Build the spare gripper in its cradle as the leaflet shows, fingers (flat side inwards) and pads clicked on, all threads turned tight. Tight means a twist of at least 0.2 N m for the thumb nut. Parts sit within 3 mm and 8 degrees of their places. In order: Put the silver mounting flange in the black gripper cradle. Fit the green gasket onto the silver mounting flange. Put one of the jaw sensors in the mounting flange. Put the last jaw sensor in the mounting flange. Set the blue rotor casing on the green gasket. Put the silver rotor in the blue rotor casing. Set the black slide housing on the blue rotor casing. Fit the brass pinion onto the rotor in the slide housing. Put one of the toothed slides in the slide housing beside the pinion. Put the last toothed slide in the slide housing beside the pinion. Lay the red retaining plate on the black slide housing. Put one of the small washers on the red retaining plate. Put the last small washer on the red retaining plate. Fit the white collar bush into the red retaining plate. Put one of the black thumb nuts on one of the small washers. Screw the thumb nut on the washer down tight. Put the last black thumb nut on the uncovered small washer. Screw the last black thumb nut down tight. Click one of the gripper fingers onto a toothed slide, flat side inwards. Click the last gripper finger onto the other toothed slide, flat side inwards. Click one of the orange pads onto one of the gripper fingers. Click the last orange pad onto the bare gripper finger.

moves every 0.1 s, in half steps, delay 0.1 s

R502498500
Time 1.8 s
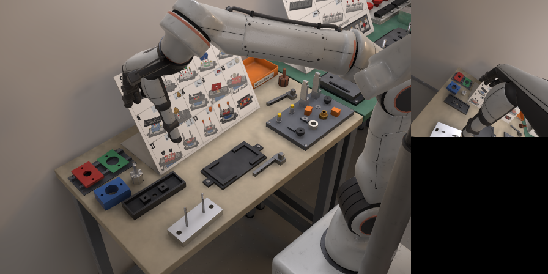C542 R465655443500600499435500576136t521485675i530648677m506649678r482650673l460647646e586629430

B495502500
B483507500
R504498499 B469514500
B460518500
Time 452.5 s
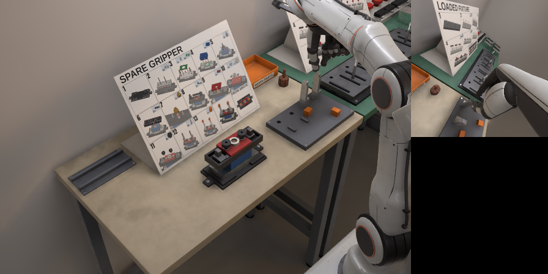C542 R578697553498600500574501567006t522547677i522586678m509562606r486557594l470555584e587631429

R500510498
R500504498
hold
hold
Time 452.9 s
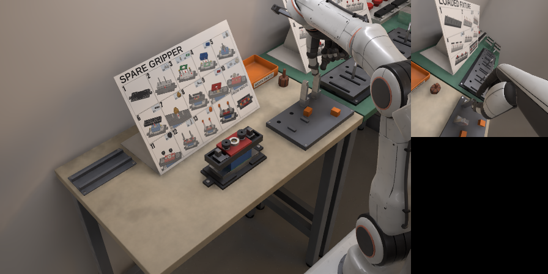C542 R578700553499600500574501567006t521547677i522586678m509562606r486557594l470555584e587631429

hold
hold
hold
R501498496
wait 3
R500504500
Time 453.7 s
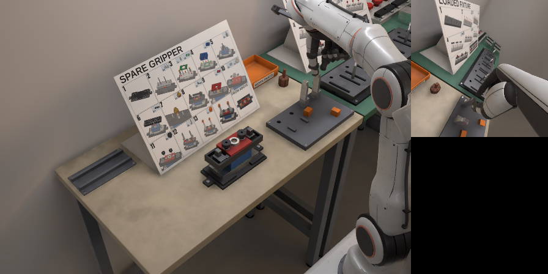C542 R578700553499600500574501567006t521547677i522586678m509562606r486557594l470555584e587631429

R500512500502500500500
R498522502
R498524502502500498500
R498524500
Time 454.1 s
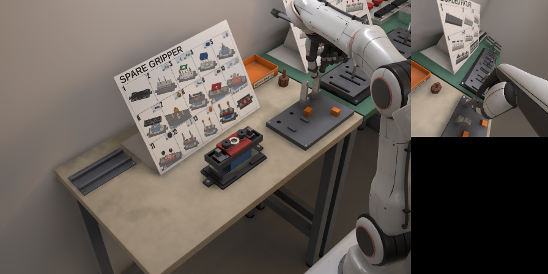C542 R578704554499600501574500567006t521547677i522586678m509562606r486557594l470555584e587631429

R500520498
R500516498
R500514498
R500508500
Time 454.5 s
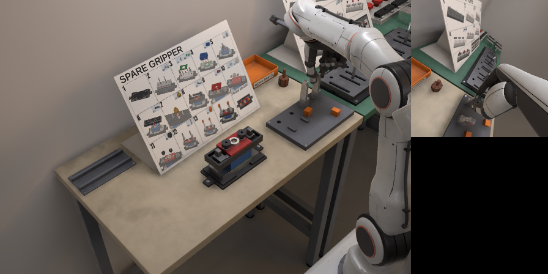C542 R578708554500600501575500567006t521547677i522586678m509562606r486557594l470555584e587631430

R500504500
R500502498
hold
hold
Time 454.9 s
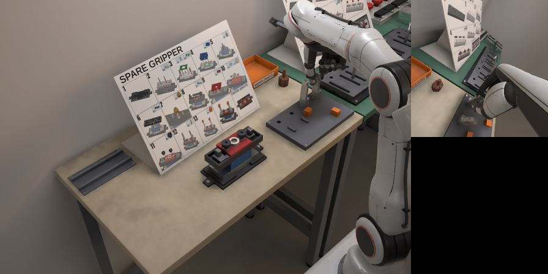C542 R578710554500600501575500567006t521547677i522586678m509562606r486557594l470555584e587631430

hold
Rt500505500i501495500
hold
Rt500505500i501495500
Rt500505500i500495500
Rt500504500i500495500
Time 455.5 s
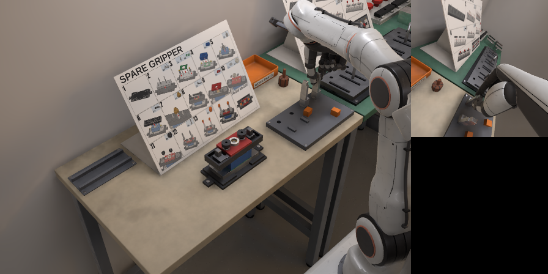C542 R578710554500600501575500567000t522551677i523582678m509562606r486557594l470555584e587631430

Rt499500500i500499500
Rt500508497i501492497m500500498r500500498l501500499
Rt502517494i503484494m500499495r500500496l501500496
Rt503523491i504479491r500500496
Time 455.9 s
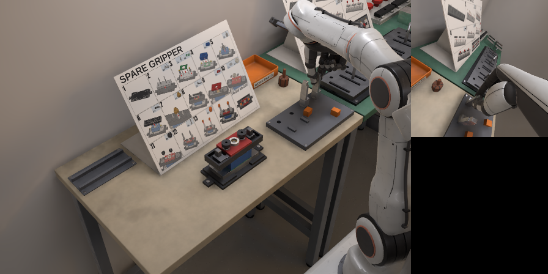C542 R578710554500600501575500567000t521552677i523580679m509562606r486557594l470555584e587631430

Rm500500495r500500496l501501496
Ri503479491m500500495r500500496l501501496
Rt502521493r500500496
Rm500500496r500501496l500501497
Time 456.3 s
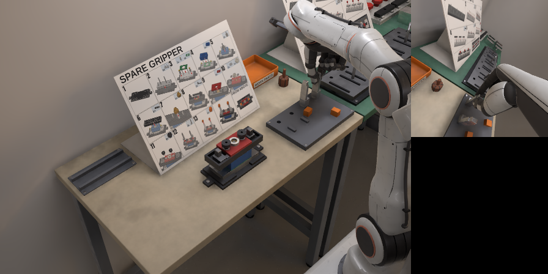C542 R578710554500600501575500567000t521555676i523578678m509562599r486557588l470556579e587631430

Ri504479492m500500496r500501496l500501497
hold
R502494498m500500496r500501496l500501497
R502488498
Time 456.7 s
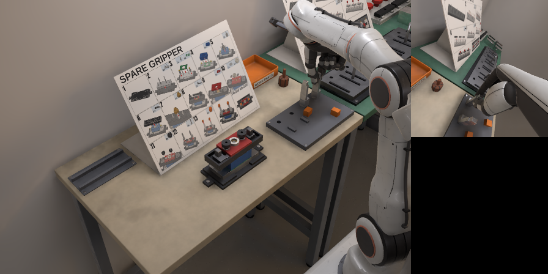C542 R578710554500600501575500567000t521555676i524579678m509562594r486558583l470558575e587631430

R500480498i503478491m500501497r499501497l500501498
R500470498t503521492m500501497r499502498l500501499
R500460500
R500456498
